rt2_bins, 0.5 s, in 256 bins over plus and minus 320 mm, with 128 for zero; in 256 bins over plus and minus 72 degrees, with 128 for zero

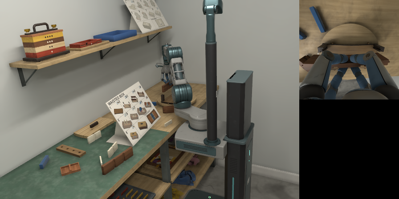R 486 -433 165, 3 -10 -99, -70 -71 5, 17, tips 0 -17 155, 17 0 156, 0 19 156, -18 0 156. Base. Camera -485 1410 817, 50 -79 -35, -86 -51 -9

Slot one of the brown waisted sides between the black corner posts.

0 131 121 122 127 128 127 252 128 128 128 128 128 128 128 128 128 128 128 128 128 128 128
